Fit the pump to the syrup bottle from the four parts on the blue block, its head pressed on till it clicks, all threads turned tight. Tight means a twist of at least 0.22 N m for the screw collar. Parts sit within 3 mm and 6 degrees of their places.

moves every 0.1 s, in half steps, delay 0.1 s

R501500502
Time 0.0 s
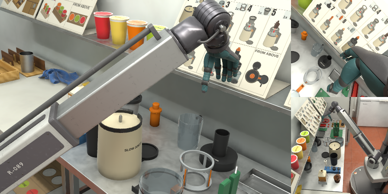C525 R556585464500600500556500583093t515490622i521603619m504605623r487605619l472601598e524550436

R500496503
R500484503e500484500
R500468503e500468500
R501456502e500456500
R501448502e500448500
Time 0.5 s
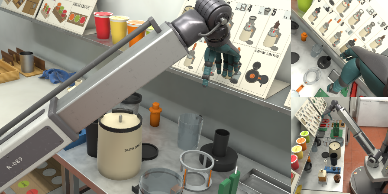C525 R556579464500600500556500583093t515490622i521603619m504605623r487605619l472601598e524543436

R501450502e500450500
R500462503e500462500
R500468503e500466500
R500462503e500462500
R501456502e500456500
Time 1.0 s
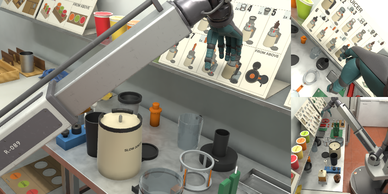C525 R556567464500600500556500583093t515490622i521603619m504605623r487605619l472601598e524531436

R501460502e502460499
R501472502e500470500
R500488503
hold
hold
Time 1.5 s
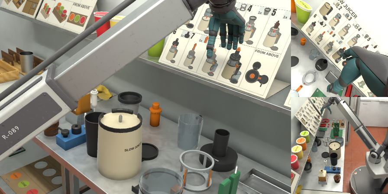C525 R556561464500600500556500583093t515490622i521603619m504605623r487605619l472601598e524525436

hold
hold
hold
B498504500
B495511500
B491520500
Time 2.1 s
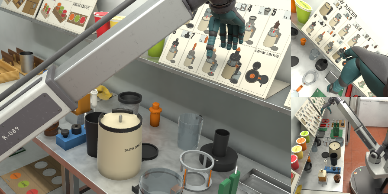C525 R555561465499600500556500583093t515490622i521603619m504605623r487605619l472601598e522525436

B488528500
B485535500
B482541500
B479546500
B477550500
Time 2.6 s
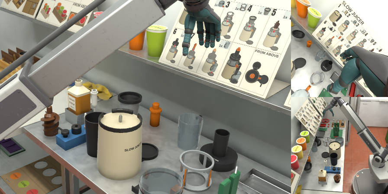C525 R535561468499600500556500583093t515490622i521603619m504605623r487605619l472601598e500525440

B476552500
B476554499
B477554499
B477552500
B478548500
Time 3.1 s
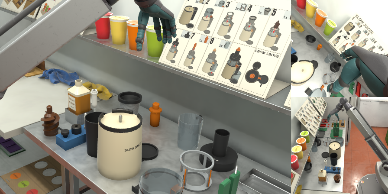C525 R503560473500600500556500583093t515490622i521603619m504605623r487605619l472601598e468525445

R503500500 B481543500
B483538500
B486532500
B489524500
B493515500
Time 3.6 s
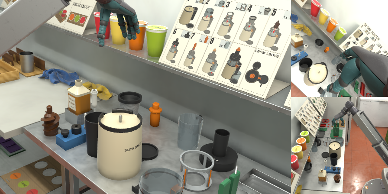C525 R480560477500600500556500583093t515490622i521603619m504605623r487605619l472601598e447525449

B497507500
hold
hold
hold
hold
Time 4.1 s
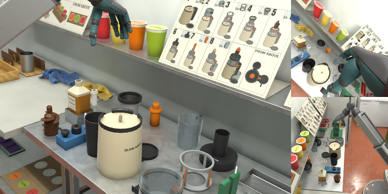C525 R477560478500600500556500583093t515490622i521603619m504605623r487605619l472601598e445525449

hold
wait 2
Ri501500500m501500500r500487503l500496502
Ri502500500r500461499l501477507
Ri502500500m502500500r502436478l506450499
Rr503444462l509442479
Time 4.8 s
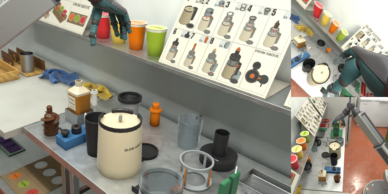C525 R477560478500600500556500583093t515490622i523603619m505605623r487579622l472587604e445525449

Rr503467462l508456468
Rr501489477l505480475
Rr501497491l502495490
Rt500501500i500499500m500499500r501499496l502498494
R496510517t500505500i500496501m500496500
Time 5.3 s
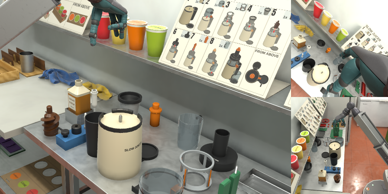C525 R477560478500600500556500583093t515490622i523603619m506605623r491532580l480533575e445525449

R490524535500502500500t500508500i500493502m500492500
R482542557500504500500t500510500i500491503m500490500
R478554573500506500500t500510500i500491503m500489500
R475560583500508500500t500511500i500491502m500489500
R475560583500508500500t500511500i500492501m500489500
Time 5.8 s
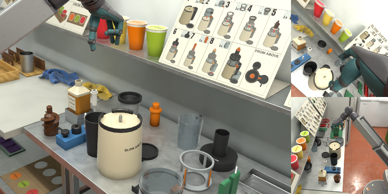C525 R474569489499600500558500581078t515501622i523594622m506594623r492532579l481532571e441533459

R475560583500506500500t500510500i500491501m500489500
R475560583500506500500t500507500i500490500m500489500
R474560581502506499500t500505500i500490500m500489500
R474560581502506499500t500505500i500492500m500495500
R474562581500506500500t500506500i500496500m500495500
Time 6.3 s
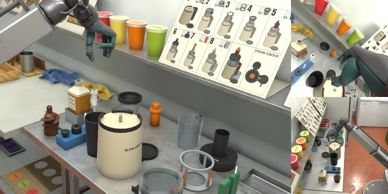C525 R466587514500600500564500577046t515515622i523577623m506575623r492532579l481532571e431551483

R474562581500506500500t500507500i500497500
R476560580502506499500t500499499i500495499m500497499l501500499
R476564577502506499500t501516495i499487498m500489497r500499497l501500497
R480572566500506500500t500501500i500499500m501500500r500500499l501500500
R484582553500504500500t500506499i500498500m500498500r500500499l501500500
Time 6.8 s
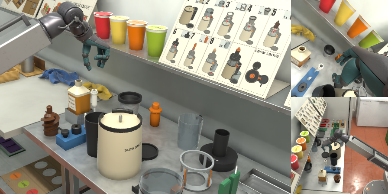C525 R459605536500600500568500573025t516526620i523567622m506567621r492531577l482532569e424567502

R491578533t499495502i501506501m500506502r500500501l500501501
R496566514m500503501
R498544504
R500526503m500501500
R501512502
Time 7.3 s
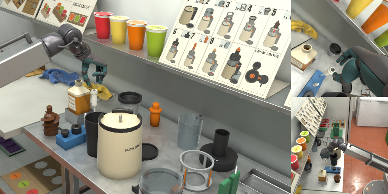C525 R457622542500600500569500572033t515523622i524572623m506572623r492531578l482533570e422581505

hold
hold
R500512500500502500500
R501524502
R501528502
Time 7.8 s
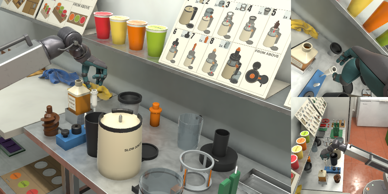C525 R457624542500600500570500572034t515523622i524572623m506572623r492531578l482533570e422582505

R503524500t500502500i500497500m500498500
R502518499t500506500i500493500m500494500
R500510500t500509500i500492500m500491500
Rt500510500i500493500m500495500
Rt500504500i500494499m500494500
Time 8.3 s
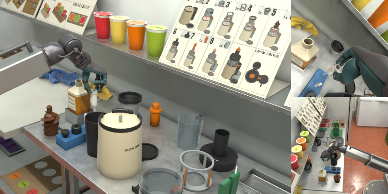C525 R457630542500600500570500572020t515530622i524565623m506565623r492531578l482533570e421587505

Rt500499500i500498500m500498500
Rt501505498i499496499m500497499r500500499
Rt502512496i499495499m500496498r500499496l501499497
Rt502516494i499493498m500494497l502499496
Rr500499496
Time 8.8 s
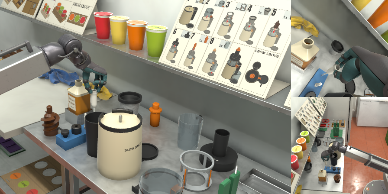C525 R457630542500600500570500572016t515532622i524563623m506562623r492531576l482532569e421587505

Ri499491498m500493497r500499496l502500496
Rt501511497i499492499m500494498r500499496l501499496
Rt501509498i499493499m499495499r500499496l501499496
R501498502t501509497m499495498r500499496l501499496
R501486502i499495499r500499496l501500496
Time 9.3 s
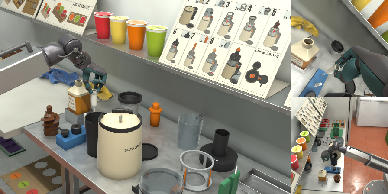C525 R457630542500600500570500572015t515532622i524562623m506562623r492529571l483531562e421587505

R500468500t502511496r500499496
R500450500r500499496l500500498
R501432502
R501418502t502512496i498494499r500500497l500500499
R500406500
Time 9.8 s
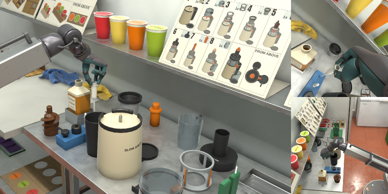C525 R457617542500600500570500572015t515532622i524562623m506562622r492528566l483531558e422573506

R500402500r499500497
R501402502t502513495i499493498
R500404503t502514495i499492498m500495498r500501498
R497404505m500494498r500501498
R490406513
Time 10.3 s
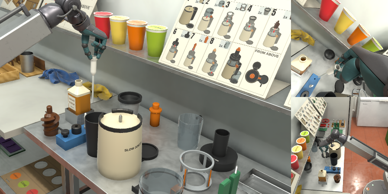C525 R457590542500600500570500572014t515533621i524563623m506562622r492528565l483531557e423549507

R482414523i498491498
R465442542
R450472562
R444500570
R445520569
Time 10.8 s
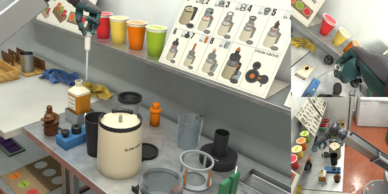C525 R448573553500600500570500572014t515533621i523563623m506562623r492529564l483531557e414537519

R452526558
R463522544
R476516528
R489510515
R498504507501500502500
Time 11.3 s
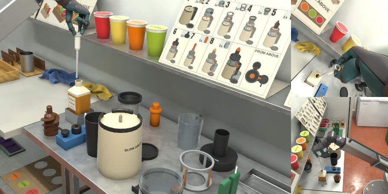C525 R437579566501600500570500572014t515533621i523563623m506562623r492529564l483531557e406542528

hold
hold
hold
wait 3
Rt501513496
R503500500
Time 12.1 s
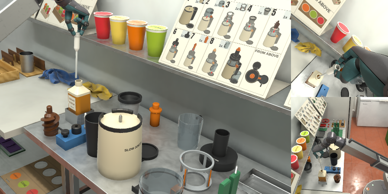C525 R437579566500600500570500572014t515533621i523563623m506562623r492529564l483531557e406542528

hold
Rt501511496i499492498m500495498
Rt501509497i499493498m500496498
R500504500500500497500
R500508500502500493500
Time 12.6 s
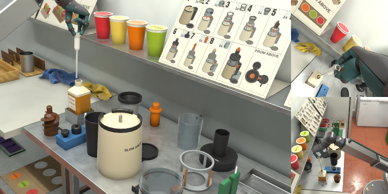C525 R437580566501600500570499572015t514532621i523563623m506562622r492529564l483531557e406542528

R498508501502500493500
R500508500502500496500
R500518500
R502532499
R503548500
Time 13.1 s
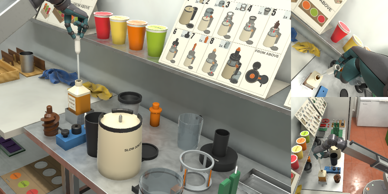C525 R437583566504600501570496572015t514532621i523563623m506562622r492529564l483531557e404546527

R503562500
R500574500
R500578500
R501572502
R503560500
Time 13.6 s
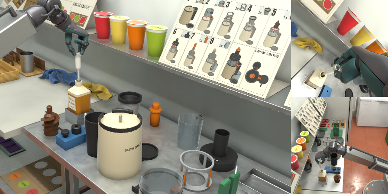C525 R437604566504600501570496572015t514532621i523563623m506562622r492529564l483531557e403565526

R502540499
R500524500
hold
hold
R503500500
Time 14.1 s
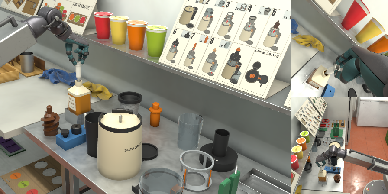C525 R437610566504600501570496571015t514532621i523563623m506562622r492529564l483531557e403570526

hold
hold
R501508502499500498500
R500516503496500498500
R501520502
R501522502
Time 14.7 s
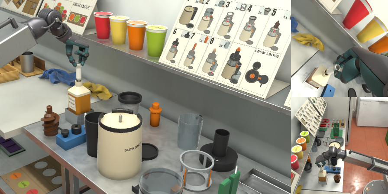C525 R437613567505600500570497572015t514532621i523563623m506562622r492529564l483531557e403573527

R500524500
R500526500
R503532500
R503534500
R500534500
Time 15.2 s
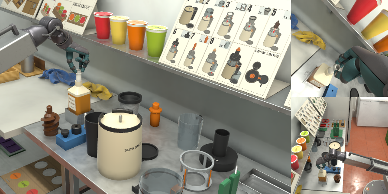C525 R437621567505600500570497572015t514532621i523563623m506562622r492529564l483531557e403580527

R500534500
R501528502
R503520500
R502514499
R500510500
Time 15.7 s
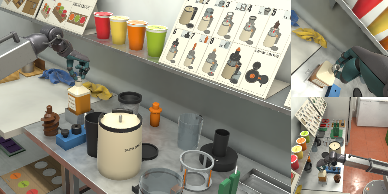C525 R437627567505600500570497572015t514532621i523563623m506562622r492529564l483531557e402585527

R500508500
hold
hold
Rt503511496i499492498
Rt503513496i499491498m500495498
Rm500494498
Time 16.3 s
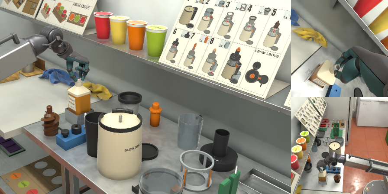C525 R437628567505600500570497572015t515533621i524563623m506562622r492529564l483531557e402587526

Rt502510497i499493499m500496499
Rt501503499i499498499m500499499r500500499
R501500502t500499500i500501500m500501500r500500501
Rr499500500
R503494500t500499500i500501500m500501500r500500499
